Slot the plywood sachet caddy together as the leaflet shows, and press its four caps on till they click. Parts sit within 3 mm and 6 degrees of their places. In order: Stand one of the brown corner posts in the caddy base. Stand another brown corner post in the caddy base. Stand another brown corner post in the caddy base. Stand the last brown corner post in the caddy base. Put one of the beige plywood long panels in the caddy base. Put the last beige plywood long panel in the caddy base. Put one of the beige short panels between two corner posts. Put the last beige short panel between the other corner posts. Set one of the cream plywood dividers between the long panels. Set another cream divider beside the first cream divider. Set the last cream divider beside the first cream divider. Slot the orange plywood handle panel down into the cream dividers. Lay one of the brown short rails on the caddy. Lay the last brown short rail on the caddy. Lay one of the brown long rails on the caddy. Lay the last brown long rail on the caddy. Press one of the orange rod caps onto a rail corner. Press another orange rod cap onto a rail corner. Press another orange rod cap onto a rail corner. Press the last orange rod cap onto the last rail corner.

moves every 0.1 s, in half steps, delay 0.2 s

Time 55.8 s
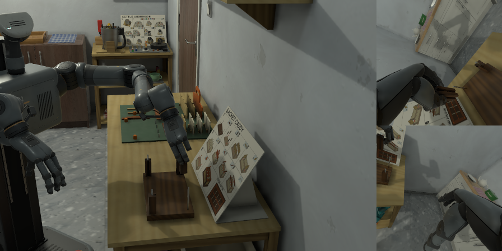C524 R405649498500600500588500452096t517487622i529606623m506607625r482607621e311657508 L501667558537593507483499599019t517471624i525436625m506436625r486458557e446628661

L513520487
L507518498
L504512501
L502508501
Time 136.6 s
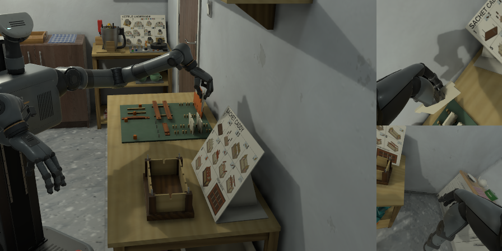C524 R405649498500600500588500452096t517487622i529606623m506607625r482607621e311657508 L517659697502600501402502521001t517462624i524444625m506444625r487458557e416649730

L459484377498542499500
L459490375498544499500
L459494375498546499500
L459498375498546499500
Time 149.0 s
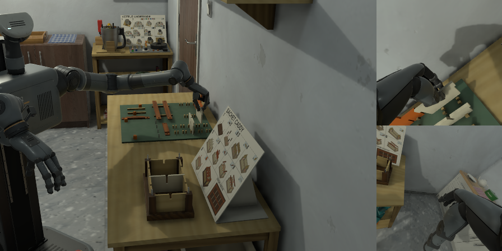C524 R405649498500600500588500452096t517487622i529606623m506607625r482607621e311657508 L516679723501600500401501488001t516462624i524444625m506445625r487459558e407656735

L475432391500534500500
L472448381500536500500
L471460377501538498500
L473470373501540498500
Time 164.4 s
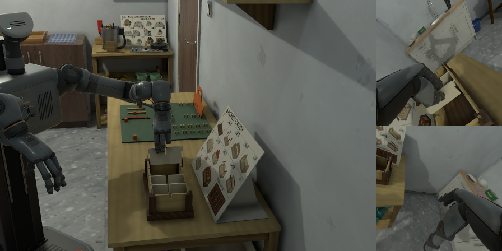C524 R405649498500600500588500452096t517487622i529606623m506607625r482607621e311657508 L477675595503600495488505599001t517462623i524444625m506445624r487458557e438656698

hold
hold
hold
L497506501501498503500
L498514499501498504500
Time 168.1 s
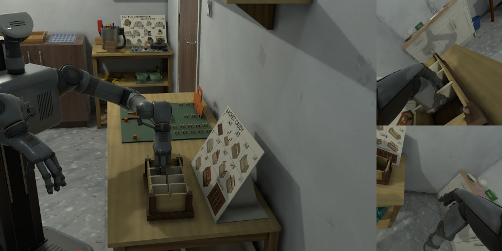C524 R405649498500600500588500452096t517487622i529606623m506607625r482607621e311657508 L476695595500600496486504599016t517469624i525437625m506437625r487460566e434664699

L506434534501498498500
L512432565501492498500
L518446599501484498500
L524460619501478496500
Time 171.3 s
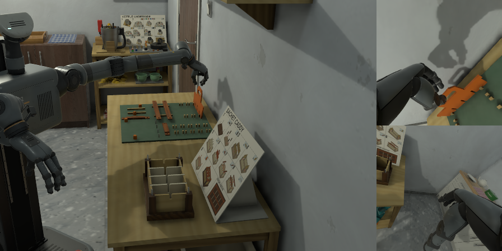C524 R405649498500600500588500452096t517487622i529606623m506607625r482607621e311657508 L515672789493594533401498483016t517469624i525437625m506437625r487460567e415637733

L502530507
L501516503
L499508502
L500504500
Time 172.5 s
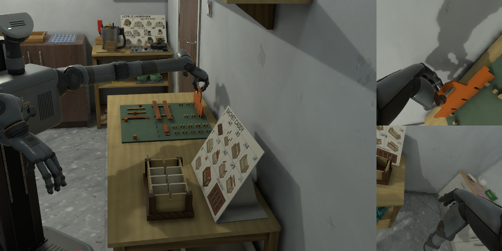C524 R405649498500600500588500452096t517487622i529606623m506607625r482607621e311657508 L516683794494594534402500482016t517469624i525437625m506437625r487460567e417641731

L498502499
hold
hold
L499498502
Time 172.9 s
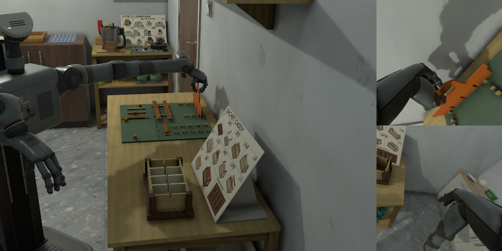C524 R405649498500600500588500452096t517487622i529606623m506607625r482607621e311657508 L515684794494594534402500482016t517469624i525437625m506437625r487460567e415641732

hold
hold
hold
hold
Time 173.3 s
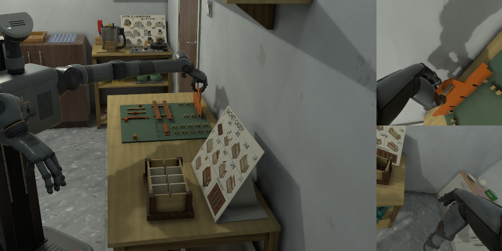C524 R405649498500600500588500452096t517487622i529606623m506607625r482607621e311657508 L515684795494594534402500482016t517469624i525437625m506437625r487460567e416641732

hold
hold
hold
Lt500495500i499506500m500506500
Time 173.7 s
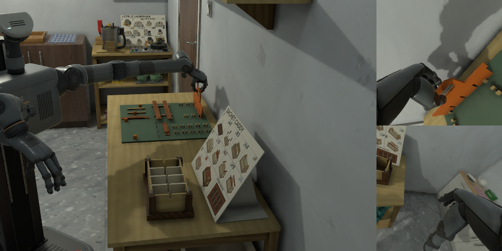C524 R405649498500600500588500452096t517487622i529606623m506607625r482607621e311657508 L515684794494594534402500482016t517469624i525437625m506437625r487460567e416641732

hold
Lt500495500i499507500m500506500
Lt500495500i499507500m500506500
Lt500495500i499506500m500506500
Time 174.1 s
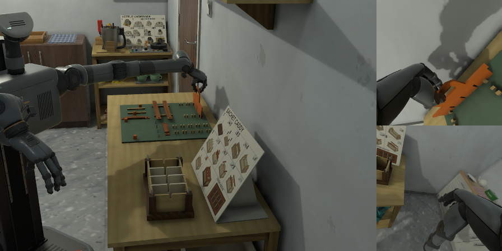C524 R405649498500600500588500452096t517487622i529606623m506607625r482607621e311657508 L515684794494594534402500482006t517465624i524443625m506443625r487460567e416641732

Lt500497499i500503499m500502499
Lt501491496i500504497m500503497r500500498
Lt502486494i500505496m500504496r500500497
L500492500i500506497m500505497
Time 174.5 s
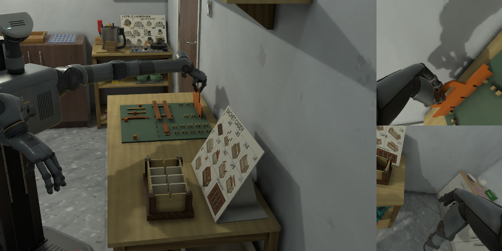C524 R405649498500600500588500452096t517487622i529606623m506607625r482607621e311657508 L515684794494594534402500482003t517464624i524445625m506445625r487460566e416641732

L500478500i499507497m500506497r500500497
L500464500t501488497r500500497
L498460499
L499468497r500500497
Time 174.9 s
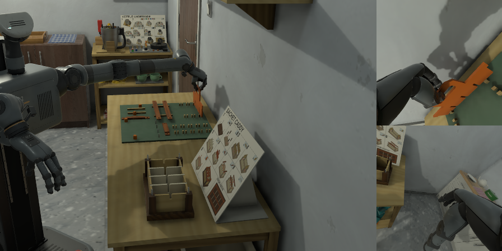C524 R405649498500600500588500452096t517487622i529606623m506607625r482607621e311657508 L515680795494594534402500482001t517463623i524445624m506445624r487460562e416640732

L500484500
L500496500
Lt502488496r500499498
hold
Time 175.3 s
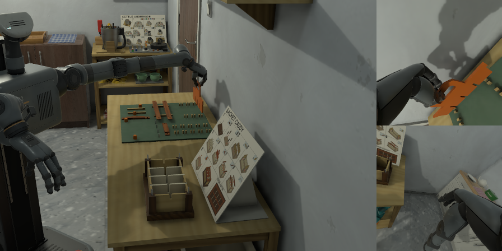C524 R405649498500600500588500452096t517487622i529606623m506607625r482607621e311657508 L515676795494594534402500482001t517463624i524445624m506445624r487460559e416638732

hold
Lr500499499e508516494
L500498500e515528486
Le521530482
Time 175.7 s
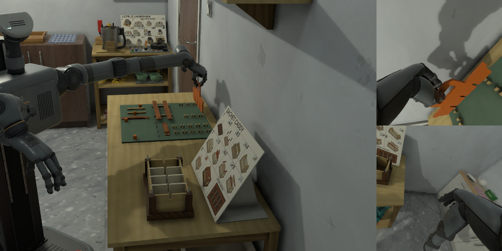C524 R405649498500600500588500452096t517487622i529606623m506607625r482607621e311657508 L515676794494594534402500482001t517462623i524445624m506445624r487459558e417639732

Le519524481
Le519520481
L499500497
hold
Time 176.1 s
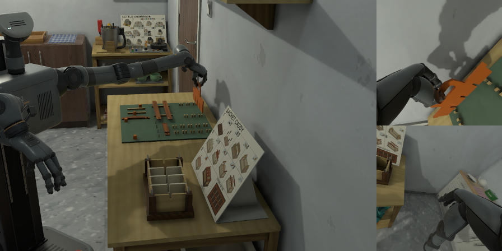C524 R405649498500600500588500452096t517487622i529606623m506607625r482607621e311657508 L515676795494594534402500482001t517462623i524445624m506445624r487458557e421645728

hold
L495478496
L489456490500502500500
L475436468500512500500e464516526
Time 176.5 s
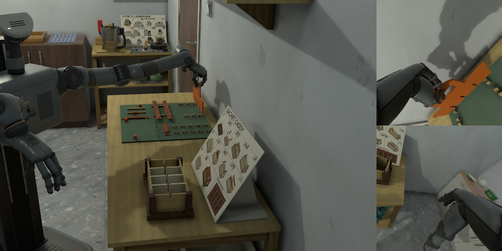C524 R405649498500600500588500452096t517487622i529606623m506607625r482607621e311657508 L514674794494594534402500482001t517462623i524445624m506445624r487458557e420645728

L456430443500522500500e446536535
L440432421500532500500
L430440405498542499500
L430450394497548501500
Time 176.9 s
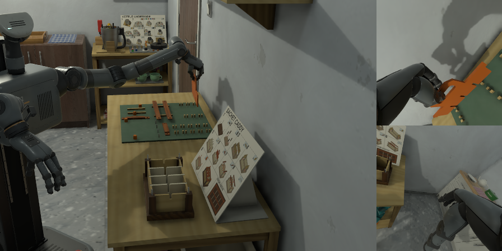C524 R405649498500600500588500452096t517487622i529606623m506607625r482607621e311657508 L507660783500594535400501497001t517462623i524445624m506445624r487458557e409652734

L432458389499550502500
L435466384499554502500
L438470381497558501500
L445474381497560501500
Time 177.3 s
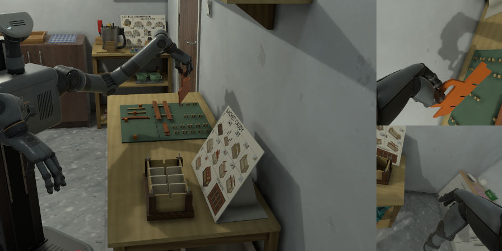C524 R405649498500600500588500452096t517487622i529606623m506607625r482607621e311657508 L492651759513593533406501534001t517462623i524445624m506445624r487458557e400663736

L450478382497560501500e479508506
L455480382497562501500e465488522
L457482382497562501500e474482521
L463484382497562501500e484480516
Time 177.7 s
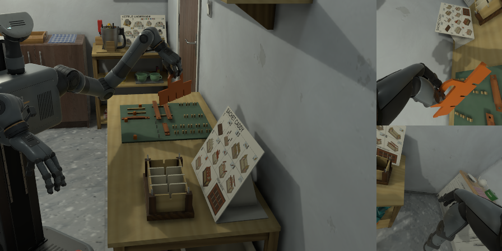C524 R405649498500600500588500452096t517487622i529606623m506607625r482607621e311657508 L482646734526593525429501571001t517462623i524445624m506445624r487458557e395665737

L469488382497562501500e502482507
L471488383497562501500e518490497
L475490384498562499500e530492491
L480490384496562499500e537486489
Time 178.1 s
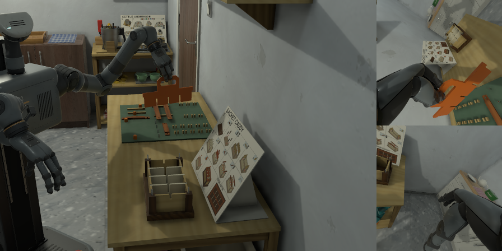C524 R405649498500600500588500452096t517487622i529606623m506607625r482607621e311657508 L475643708534594511467500595001t517462623i524445624m506445624r487458557e395662739

L482492382496562501500
L487492382497562501500
L489494380497562501500
L493494380497560501500
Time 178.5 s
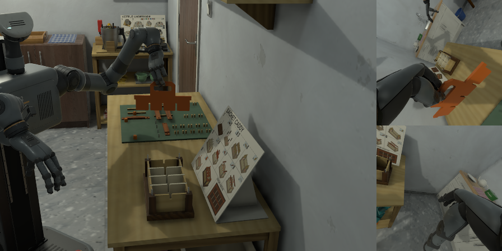C524 R405649498500600500588500452096t517487622i529606623m506607625r482607621e311657508 L471642683535594495512501599001t517462623i524445624m506445624r487458557e404657736

L497496377498560499500
L500496374496562499500
L504498373496562501500t501488495i499507498m500506498r500499499
L510500375496558501500
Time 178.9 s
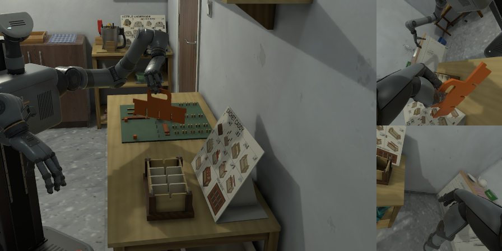C524 R405649498500600500588500452096t517487622i529606623m506607625r482607621e311657508 L469641657529594480554501584001t517462623i524445624m506445624r487458557e417646730

L514502374497554501500
L517504371497554501500
L519506365498554499500e576490365
L524512363498552499500e559470366
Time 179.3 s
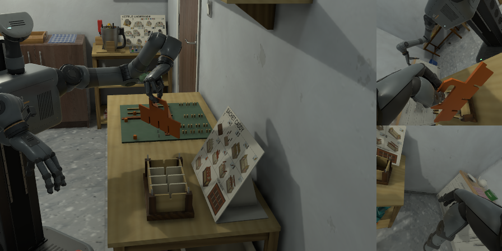C524 R405649498500600500588500452096t517487622i529606623m506607625r482607621e311657508 L472642630516594469584503555001t517462623i524444625m506445625r486457556e436642709

L528514364498548499500e545446363
Re500500500 L532520372498542499500e529440362
Re500500500 L536526379499536497500e511446354
L534538397499524497500e495464368
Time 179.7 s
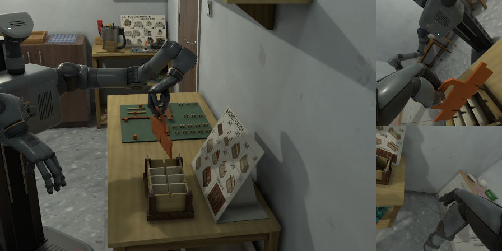C524 R405649498500600500588500452096t517487622i529606623m506607625r482607621e311657508 L478646601503594465598505522001t517462623i524444625m506445625r486457556e447633679

L526544420499510497500
L518544453
L511538480
L506528496
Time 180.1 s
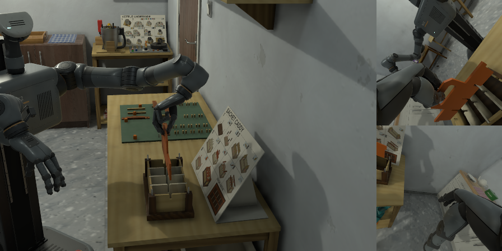C524 R404649497500600500588500452096t517487622i529606623m506607625r482607621e311657509 L483655584500594465599504510001t517462623i524444625m506445625r486457556e445628656

L502518501
L500510500
L500506500
hold
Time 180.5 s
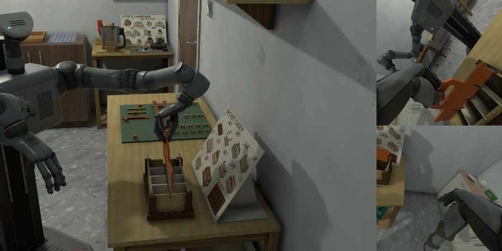C524 R405649498500600500588500452096t517487622i529606623m506607625r482607621e311657509 L484659583500593464599504511001t517462623i524444625m506445625r486457556e445630656

L500502500
hold
hold
hold
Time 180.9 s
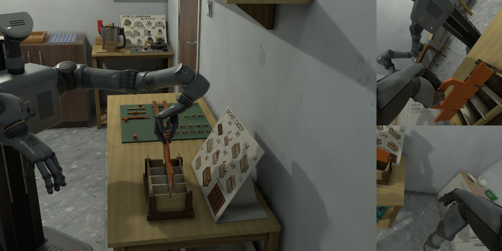C524 R405649498500600500588500452096t517487622i529606623m506607625r482607621e311657509 L484660583501593464599504511001t517462623i524444625m506445625r486457556e445630656

L499502502499502502500
L499506502
L500506500499502504500
L503506499499502504500
L503504499499502504500
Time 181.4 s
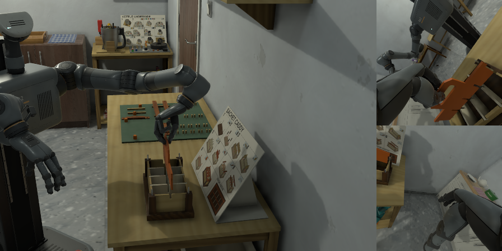C524 R405649498500600500588500452096t517487622i529606623m506607625r482607621e311657509 L484661583499593464599505510001t517462623i524444625m506445625r486457556e445631655

L502506501499502504500
L500510500
L500512500
L499510502
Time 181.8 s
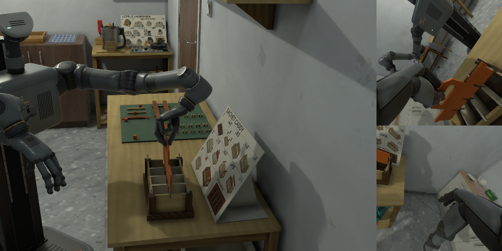C524 R405649498500600500588500452096t517487622i529606623m506607625r482607621e311657509 L485662583496593463599508508001t517462623i524444625m506445625r486457556e444631653

L499506502
L500502500
L500500500
hold
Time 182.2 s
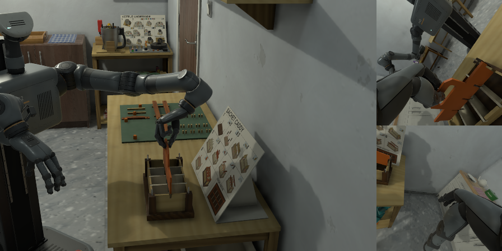C524 R405649498500600500588500452096t517487622i529606623m506607625r482607621e311657509 L484664583496593463599508508001t517462623i524444625m506445625r486457556e444632653

hold
L499514502499500502500t501489496m500507496
L499528502
L502538501
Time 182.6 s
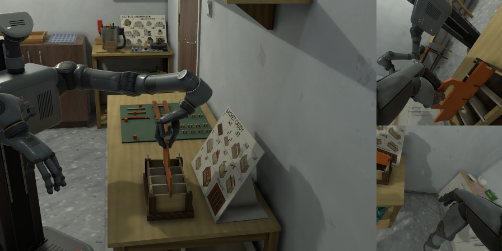C524 R405649498500600500588500452096t517487622i529606623m506607625r482607621e311657509 L484665583495593463599508508001t517462623i524444625m506445625r486457556e444632653

L502538501
L500530500
L499524502
L500524500501500503500
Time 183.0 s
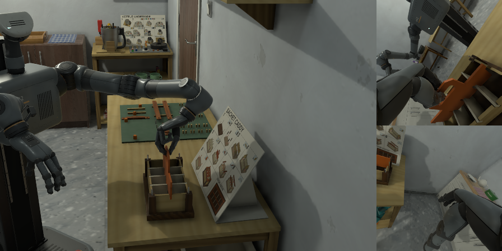C524 R404649498500600500588500452096t517487622i529606623m506607625r482607621e311657509 L484672583495592462599509508001t516463623i524445625m506446624r486457556e444635653

L503518499
Li500504498m500504498
Lm500502499
Lt500506502i500500501m500498502r500503510
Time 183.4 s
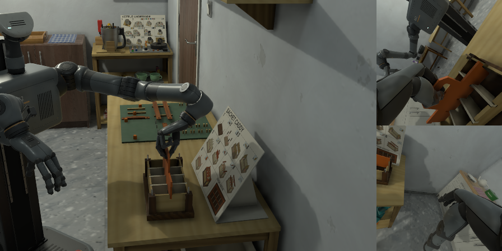C524 R405649498500600500588500452096t517487622i529606623m506607625r482607621e311657509 L485675583494593463599510508000t516458621i524448624m506449622r486457556e444637653

Lt501504502i500498501m500497502
Lt501498500i500502499m500501500r500501507
L500502500503502499500t502490497i500505498m500505498r500499498
L497506501504502499500t501489496i500505498r500500497
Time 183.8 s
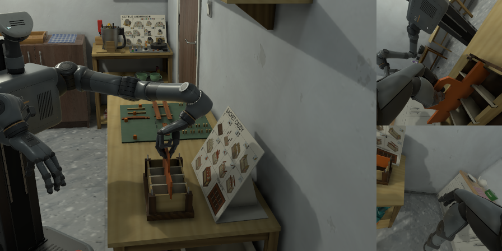C524 R405649498500600500588500452096t517487622i529606623m506607625r482607621e311657509 L485675583494593463599510508000t517461623i524448624m506447624r487460565e444637653

L498508499504500499500r500500497
L500510500506500500500i500505498r500500497
L500510500506500500500
L498510499504500499500r500500497
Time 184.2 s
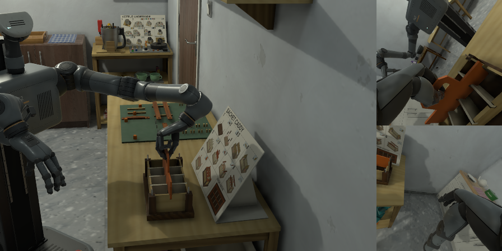C524 R405649498500600500588500452096t517487622i529606623m506607625r482607621e311657509 L484677584494594466599509507000t517458622i524448624m506450623r487459561e443636651

L499512502504500499500r500499497
L501516503506500500500
L502516501
Lr500499499
